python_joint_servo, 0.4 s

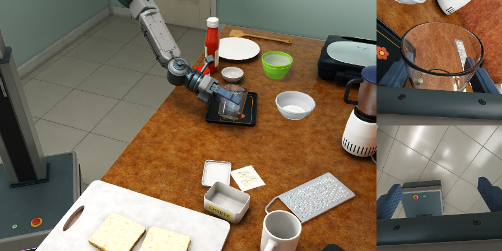R joints 48 0 68 0 -116 0, 725 -239 224, 0 0 -100, 0 -100 0, 110. L joints -15 52 74 -37 -34 -20, 466 811 82, 61 73 -31, 62 -21 75, 78. Torso joints 915. Camera 1413 436 793, -76 18 -62, 24 97 -1
right.servo_j([0.838, 0.002, 1.182, 0.001, -2.018, -0.001])
right.gripper.move(0.110)
left.servo_j([-0.258, 0.908, 1.290, -0.652, -0.599, -0.354])
left.gripper.move(0.078)
torso.move(0.915)

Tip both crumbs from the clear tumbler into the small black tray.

right.servo_j([0.837, 0.003, 1.184, 0.002, -2.018, -0.002])
left.servo_j([-0.250, 0.902, 1.277, -0.664, -0.590, 0.209])
left.gripper.move(0.068)
